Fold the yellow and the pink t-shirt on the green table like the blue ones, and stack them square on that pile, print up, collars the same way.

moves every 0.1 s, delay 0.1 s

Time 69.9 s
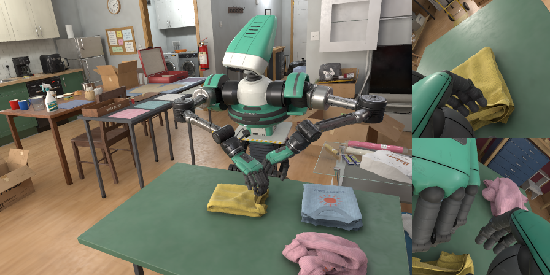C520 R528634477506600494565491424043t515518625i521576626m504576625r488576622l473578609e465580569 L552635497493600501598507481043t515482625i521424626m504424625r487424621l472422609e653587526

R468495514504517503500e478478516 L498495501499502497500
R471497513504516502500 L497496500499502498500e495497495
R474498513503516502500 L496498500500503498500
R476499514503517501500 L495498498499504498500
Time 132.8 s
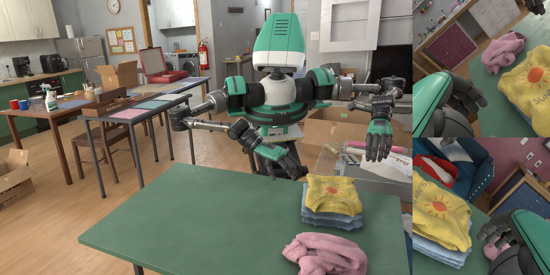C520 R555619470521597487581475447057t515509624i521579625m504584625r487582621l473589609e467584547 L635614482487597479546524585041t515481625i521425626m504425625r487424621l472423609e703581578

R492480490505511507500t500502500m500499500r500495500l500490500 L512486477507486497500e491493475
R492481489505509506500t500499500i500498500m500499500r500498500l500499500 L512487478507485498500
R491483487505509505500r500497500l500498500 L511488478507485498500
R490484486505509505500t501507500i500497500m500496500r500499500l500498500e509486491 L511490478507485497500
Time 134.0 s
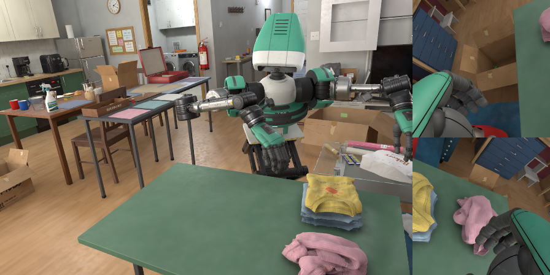C520 R545605458500600500562500422042t515518625i521575625m504575625r487576621l473578609e475573539 L646605462500600500502500600041t515481625i521425626m504425625r487424621l472423609e692576557

hold
hold
B500498493
B499496480
B499493465
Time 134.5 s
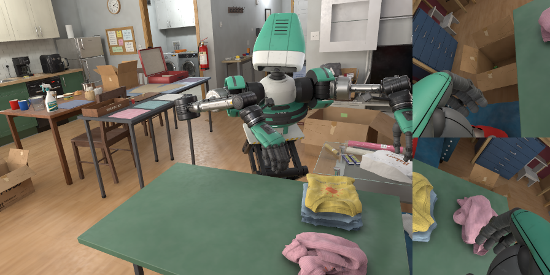C520 R543604459500600500561500421042t515518625i521575625m504575625r487576621l473578609e472573541 L644605461500600499504501600041t515481625i521425626m504425625r487424621l472423609e690576554

B498490452
B498487441
R498500501 B497486433
B497485427
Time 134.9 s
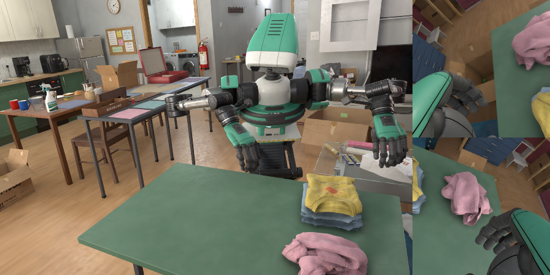C520 R514604466500600500549500413042t515518625i521575625m504575625r487576621l473578609e456573561 L615605454500600500519500598041t515481625i521425626m504425625r487424621l472423609e673576537

B497484425
B497485426
B497486430
B498487436
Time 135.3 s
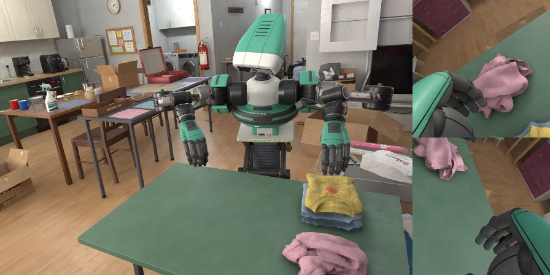C520 R477605485500600500528500404042t515518625i521575625m504575625r487576621l473578609e441574590 L572605451500600500540500592041t515481625i521425626m504425625r487424621l472423609e647576519

B498488445
B499491457
B499494471
B500497486
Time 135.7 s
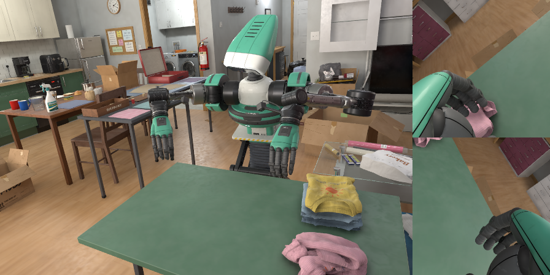C520 R453605502500600500514500401042t515518625i521575625m504575625r487576621l473578609e434574608 L542604454500600500553500585041t515481625i521425626m504425625r487424621l472423609e630576511

L502500499
hold
hold
hold
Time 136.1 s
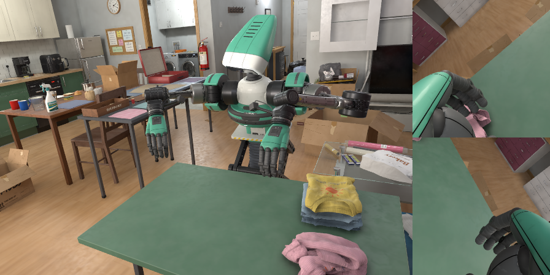C520 R452604504500600500512500401042t515518625i521575625m504575625r487576621l473578609e434574609 L540605454500600500554500584041t515481625i521425626m504425625r487424621l472423609e629576511

L505499492500499500500
L512500483
L517502475500498500500
L520503470500497500500
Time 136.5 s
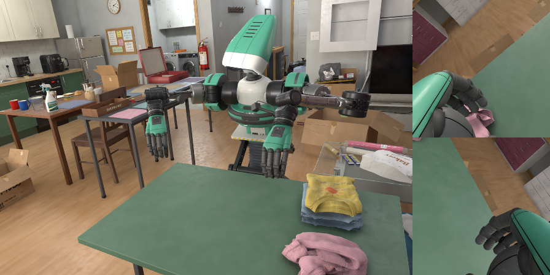C520 R452604504500600500512500401042t515518625i521575625m504575625r487576621l473578609e434573609 L543605450500600500553500585041t515481625i521425626m504425625r487424621l472423609e629576511

L521504468500497500500
L521505469500497500500
L521507471500496500500
L520508471
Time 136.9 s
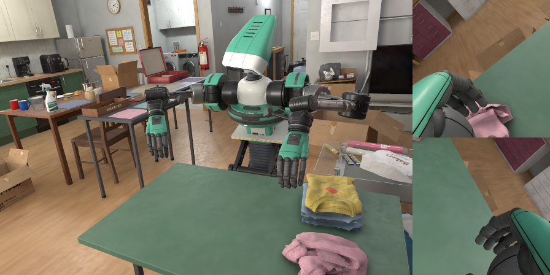C520 R452604504500600500512500401042t515518625i521575625m504575625r487576621l473578609e434573609 L552607436500600501549500587041t515481625i521425626m504425625r487424621l472423609e628577510

L520510472499502499500
L520513473499507499500
L520517474500509500500e492503497
L518519475500510501500
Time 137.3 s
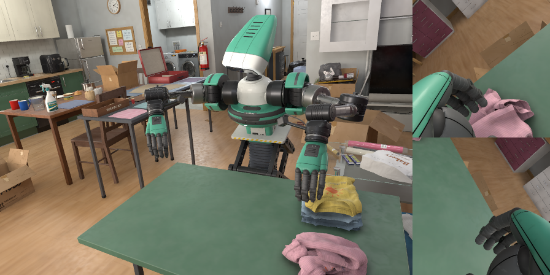C520 R452604504500600500512500401042t515518625i521575625m504575625r487576621l473578609e434574609 L560612424500600500554499584041t515481625i521425626m504425625r487424621l472423609e624579509

L514516481499508500500
L509512488499505500500
L505505494
hold
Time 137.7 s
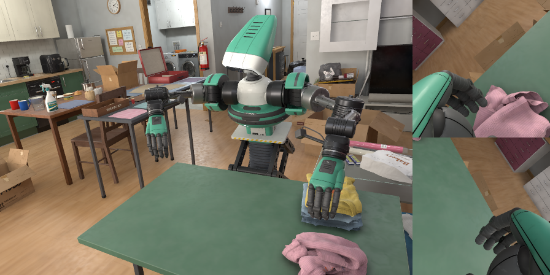C520 R452604504500600500512500401042t515518625i521575625m504575625r487576621l473578609e434574609 L566618416500600500562500579041t515481625i521425626m504425625r487424621l472423609e621581508

hold
L500500501
Li500499500
Lt500504501i499495501m500504498r500501500
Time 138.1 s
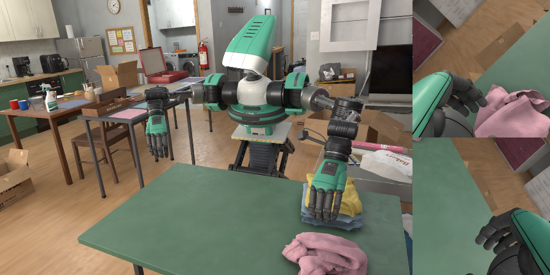C520 R452604504500600500512500401042t515518625i521575625m504575625r487576621l473578609e434574609 L566618416500600500562500579041t515481625i521425626m504425625r487424621l472423609e621581508

Lt500513501i498485501m501517488r500512495l501505499
Lt500523500i495476500m502530468r502532475l504523491
Lt500526498i495476497m502525458r503534455l507538470
Lt500519497i496484496m502513464r503520457l506531457
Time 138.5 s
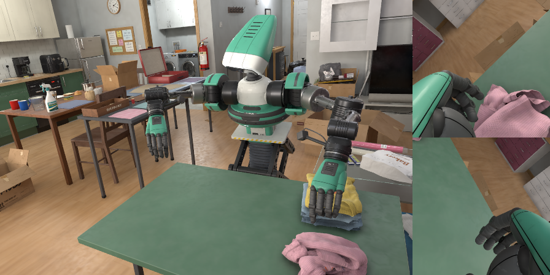C520 R452604504500600500512500401042t515518625i521575625m504575625r487576621l473578609e434574609 L566618416500600500562500579060t515502625i517401626m505454595r489455597l476448599e621581508

Lm501502484r501505473l502514462
Lt501504499m500501494l500502481
Lm500500497l500500495
Lr500500496l501499497
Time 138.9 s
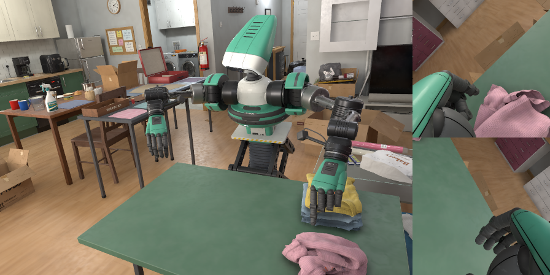C520 R452604504500600500512500401042t515518625i521575625m504575625r487576621l473578609e434574609 L566618416500600500562500579070t515513623i515399625m506457576r490460570l478462563e621581508

Lm500500498r500500498l501500498
Lt500497501i500502500r500500497l500499498
L497500501500499500500t500492501i500508500
L493501501500497500500t500489501i500510500
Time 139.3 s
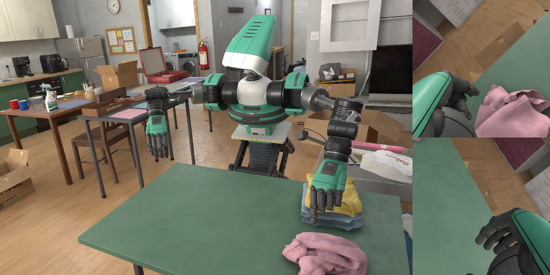C520 R452604504500600500512500401042t515518625i521575625m504575625r487576621l473578609e434574609 L565618416500600500561500579065t515510624i515403626m506457575r490460567l479461560e621581508

L490503502500495500500t500489500
L488504502500494500500t500488500i500508499
L488505502500494500500t500487500i500511500
L489506502500494500500t500486500i500512500
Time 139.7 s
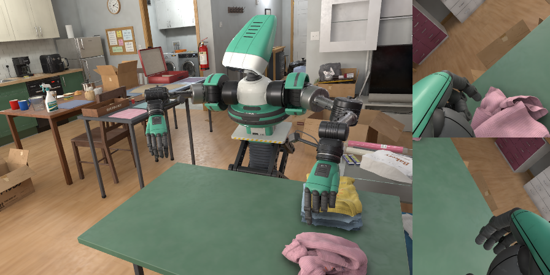C520 R452604504500600500512500401042t515518625i521575625m504575625r487576621l473578609e434574609 L560620417500600500555500584044t515494624i515415625m506457575r490460567l479461560e619581507

L490506502500494500500t500488500i500512500
L490506502499494500500t500489500i500512500
L491507502499495500500t500491500i500512500
L492508502500496500500t499491500i500512500
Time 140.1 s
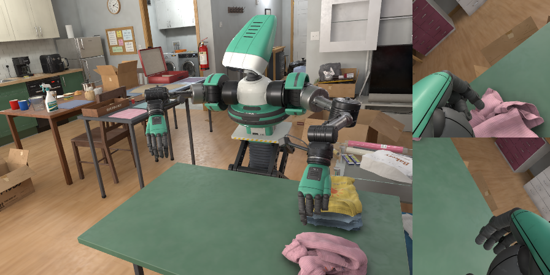C520 R452604504500600500512500401042t515518625i521575625m504575625r487576621l473578609e434574609 L556623418500600499547501588022t515480624i515430626m506457574r490460567l479461560e618582507

L492509502500497500500t500491500i500505500
L493509502500497500500t500490500i500505500
L493509501t500498500i500505499m500500499r500499499l500500499
L493510501500498500500t499500500i500503500m500499500
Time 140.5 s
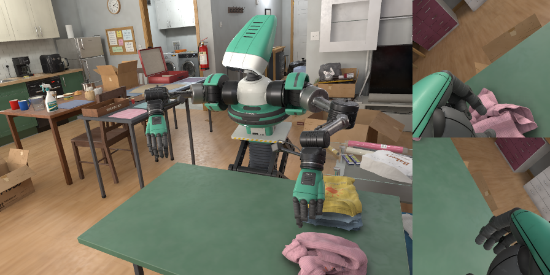C520 R452604504500600500512500401042t515518625i521575625m504575625r487576621l473578609e434574609 L553627418500600500544500590008t515470624i515438625m506457574r490460566l479461560e617583507

L494511502500497500500t500499500
L495511502t501493498i501505498m500500499r500500499
L497509501500499500500t500498500i500499500m500501500r500500501l501500500
L498506500500499500500t500498499i500502499r500501500
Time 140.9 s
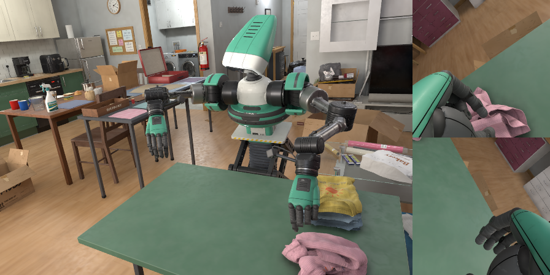C520 R452604504500600500512500401042t515518625i521575625m504575625r487576621l473578609e434574609 L551632419500600500541500591003t516467623i516442624m506456574r490460565l479461559e615585507

Lt500494498i501506498m500500498r500500498l500500499
Lt501487496i502514495m500500497r500500497l500500497
L500500501t501487496i502513496m500500497r500500497l501500497
Li501507497m500500497r500500497l501499497
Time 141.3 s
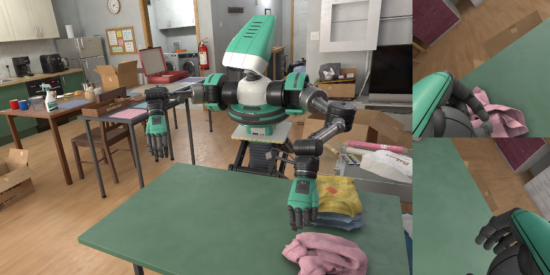C520 R452604504500600500512500401042t515518625i521575625m504575625r487576621l473578609e434574609 L550632419500600500541500591000t516461621i517449622m506457571r490460563l479461557e615585507

Lt499507503i498489504m500500502r500500502l500500502
Li498489503m500500502r500500502
Ll500501504
Lm500500502r500500502l500500502
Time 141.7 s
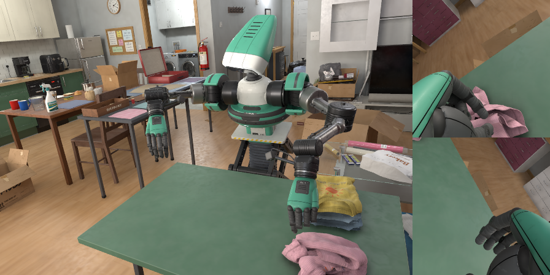C520 R452604504500600500512500401042t515518625i521575625m504575625r487576621l473578609e434574609 L550633419500600500541500591003t515467624i516440625m506457573r490460564l479461559e615586507

hold
hold
Lt500501500
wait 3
L499502499
L499505497
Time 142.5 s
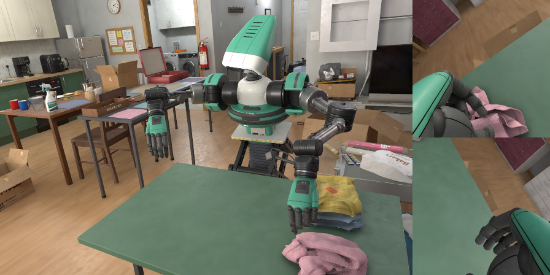C520 R452604504500600500512500401042t515518625i521575625m504575625r487576621l473578609e434574609 L550633419500600500541500591005t515468624i515439625m507457574r490460566l479461560e615586507

L498508496e493499499
L498510496
L499510498
L499511500
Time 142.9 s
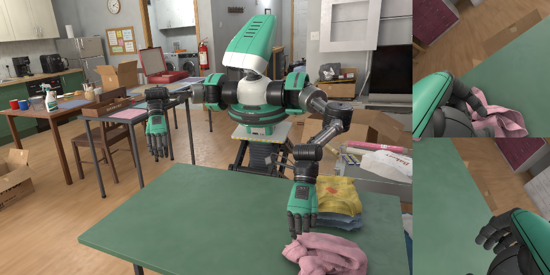C520 R452604504500600500512500401042t515518625i521575625m504575625r487576621l473578609e434573609 L550637417500600500541500591005t515468624i515439625m507457574r490460566l479461560e612586506

L499511500
L500511500
L501509500
L501505500
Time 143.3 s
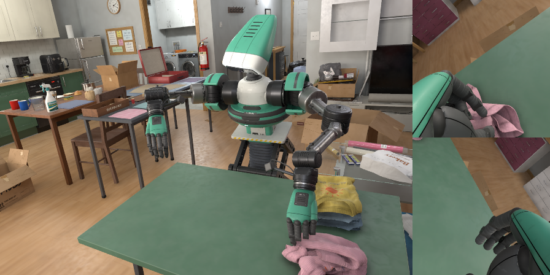C520 R452605504500600500512500401042t515518625i521575625m504575625r487576621l473578609e434573609 L550642417500600500541500591005t515468624i515439625m507457574r490460566l479461560e611588507

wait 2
L500500501
hold
L500500500t500497500i500502500
L500500499t500495500i500504500
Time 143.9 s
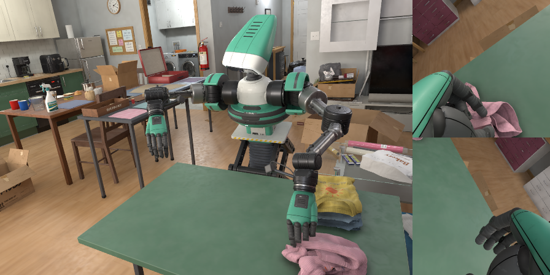C520 R452604504500600500512500401042t515518625i521575625m504575625r487576621l473578609e434573609 L550642417500600500541500591005t515468624i515439625m507457574r490460566l479461560e612588507

L499501499t500495500
L499501499t500495500i500504500
L499501498t500495500i500504500
L500501498i500504500
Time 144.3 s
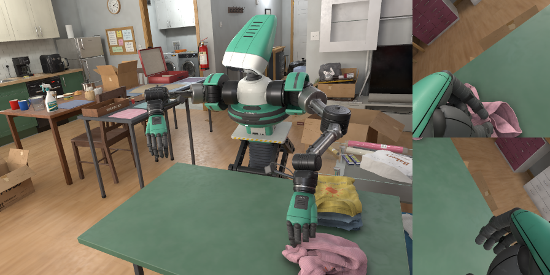C520 R452604504500600500512500401042t515518625i521575625m504575625r487576621l473578609e434573609 L549643417500600500541500591000t515462624i516444625m507457574r490460566l479461560e610589507

L500501499t500495500i501505500
Lt500494500i501505500
L499500500t500493500i501506499
Lt500493499i501507498
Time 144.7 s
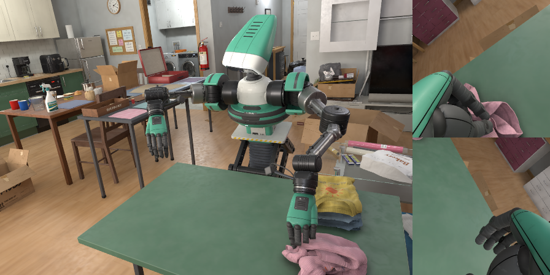C520 R452604504500600500512500401042t515518625i521575625m504575625r487576621l473578609e434573609 L549643416500600500541500591000t515459626i516445627m507457574r490460566l479461560e610589507

Lt500494498
Lt501485495i502516495m500500498r500499498l500500498
Lt502478492i504521492m500500497r500500497l501500497
Lt502476492i504522491m500500497
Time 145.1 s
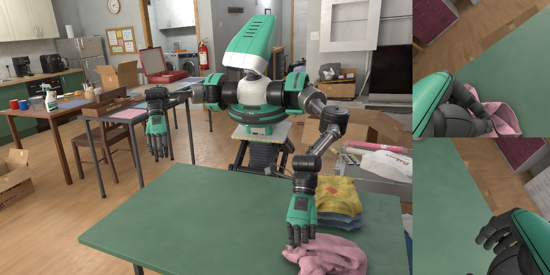C520 R452604504500600500512500401042t515518625i521575625m504575625r487576621l473578609e434573609 L549643416500600500541500591000t515460626i516447626m507457573r490460564l479461558e609589507

Lm500500497r500500497l501499497
Lt502476491m500500497r500500497
Lm500500497l500500498
Lm500500497r500500497l500500498
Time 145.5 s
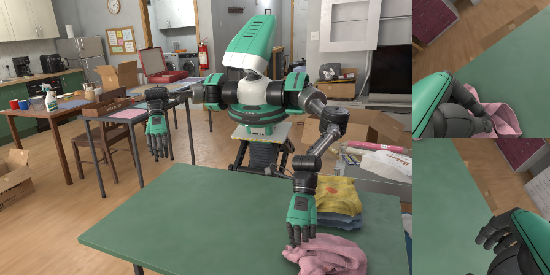C520 R452604504500600500512500401042t515518625i521575625m504575625r487576621l473578609e434573609 L549643416500600500541500591000t514460626i517448626m507457569r490460561l479460555e609589507

Lm500500497l500500498
Lm500500497r500499497l500499498
L500499500m500500497l500499498
L500495501m500500497r499499498l500499498
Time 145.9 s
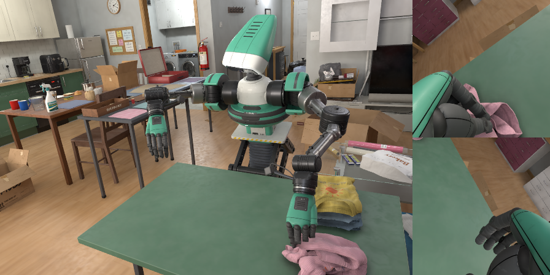C520 R452604504500600500512500401042t515518625i521575625m504575625r487576621l473578609e434573609 L549643416500600500541500591000t514460626i517448626m507456565r491459558l479459553e609589507

L500491501m500499498
L500487502r499499499l500499499
L499484502m500499499
L499483503r500498499
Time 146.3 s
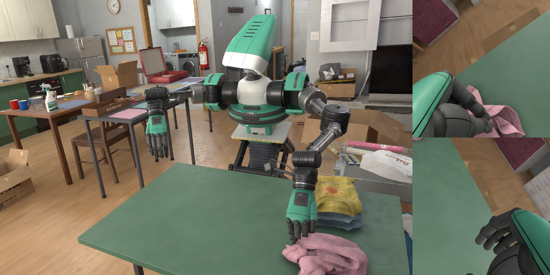C520 R452604504500600500512500401042t515518625i521575625m504575625r487576621l473578609e434573609 L549638417500600500541500591000t514460626i517448626m507456563r490458557l478458551e611587506

L499483503
L498483503
L497483504
L496483504
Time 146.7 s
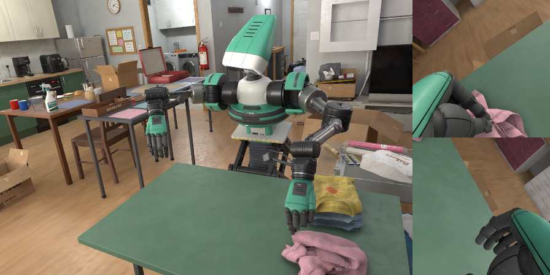C520 R452604504500600500512500401042t515518625i521575625m504575625r487576621l473578609e434573609 L548631418500600500541500591000t514459626i517448626m507455563r490457556l478458551e612585506

L496484505
L496488504
L497491503
L498495502
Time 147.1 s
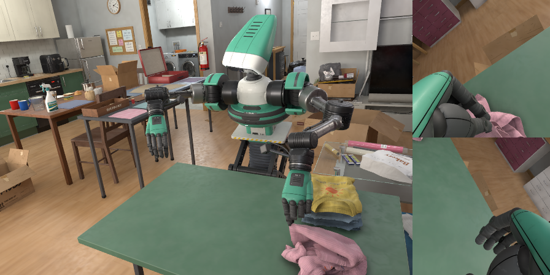C520 R452604504500600500512500401042t515518625i521575625m504575625r487576621l473578609e434573609 L547626420500600500541500591000t514459626i517448626m507455563r490457556l478458551e612583506

hold
hold
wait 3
L497490501499500500500
L494480503498501501500e501490499
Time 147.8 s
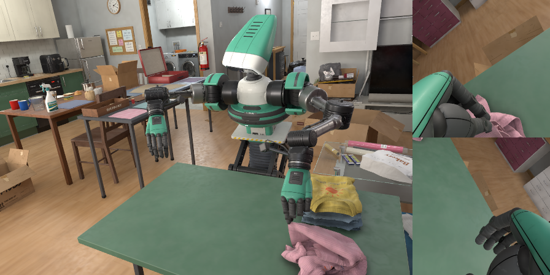C520 R452604504500600500512500401042t515518625i521575625m504575625r487576621l473578609e434573609 L546626420500600500541500591000t514459626i517448626m507455563r490457556l478458551e612582506

L491471505497502501500
L490467506497503501500
L488465507497503502500
L486466507497503502500
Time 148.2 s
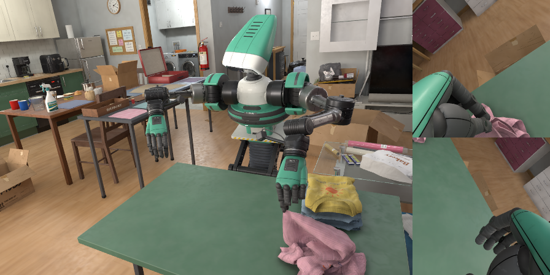C520 R452604504500600500512500401042t515518625i521575625m504575625r487576621l473578609e434573609 L542613422498600496544505590000t514459626i517448626m507455563r490457556l478458551e613578506

L486467508497503502500
L485467509496503502500
L485467510496503502500
L484468510496503502500e498487501
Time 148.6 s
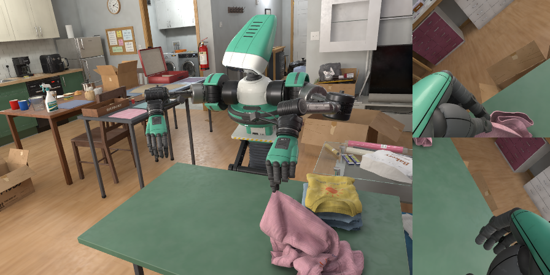C520 R452605504500600500512500401042t515518625i521575625m504575625r487576621l473578609e434573609 L536599425495599490547511588000t513459626i517448626m507455563r490457556l478458551e612574506

L483469511495504503500
L482470513495504503500i503519492
L482470514496504503500
L481471515496504503500t505500500i499499500m500500502r500500501l501500501
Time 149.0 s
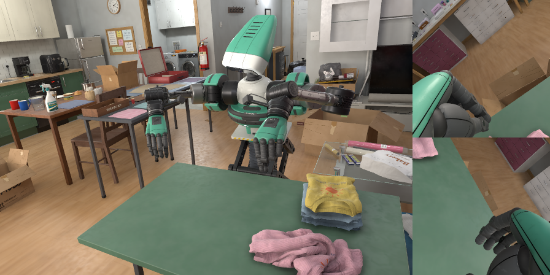C520 R452604504500600500512500401042t515518625i521575625m504575625r487576621l473578609e434574609 L528586430490598484551519584000t510456625i517451625m507455563r490457556l478458551e611569506

L481472515495503503500t505500500m500501505r500502504l501502504
L481471515495503503500m500501508r500502506l501502505
L482471516496504503500t505489496i502511496m500501503r500501502l500501502
L483472516496504503500t504494498i501506498m500499498r500499498l500499498e496488502
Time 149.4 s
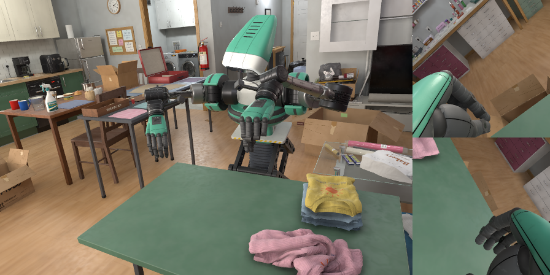C520 R452604504500600500512500401042t515518625i521575625m504575625r487576621l473578609e434574609 L520574436485596478554527580000t512458625i516448626m507456569r490459561l479460555e608566507

L483471517495504503500m500500498r500499498l500499499
L483471517495503503500i501504499r500500501l501500500
L484472518496503504500m500500502
L484472518496503504500t503495498m500500501
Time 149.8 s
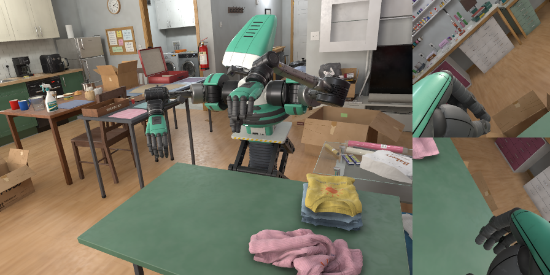C520 R452604504500600500512500401042t515518625i521575625m504575625r487576621l473578609e434573609 L513562443479594473557534575000t512458625i517449626m507456567r490458560l479459554e606561508

L485471519495504504500t503496498i501503499m500500502l500500501
L485471520495504504500i500502499r500501501l500501502
L486471520496503504500t503496499m500500502r500501502
L487472520496503504500t502498499i499498500m500500503r500501503l500501502
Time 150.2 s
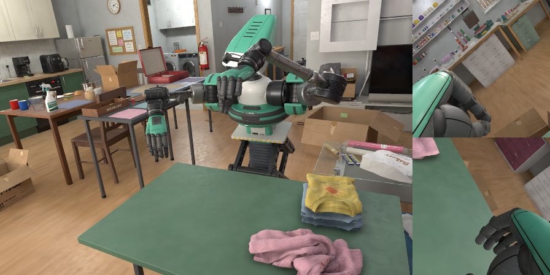C520 R452604504500600500512500401042t515518625i521575625m504575625r487576621l473578609e434573609 L506549452472591468559543569000t512460624i518451625m507456569r490459561l479460556e604558508

L488472520496504504500i500497501m500500503r500500503l500500502e497488504
L489471519495504504500t503498499m500500503r500500503l500500502
L491470519495503504500t502496499i500498500
L492469519495503504500t503494498i501502499m499500500r500500499l501500500
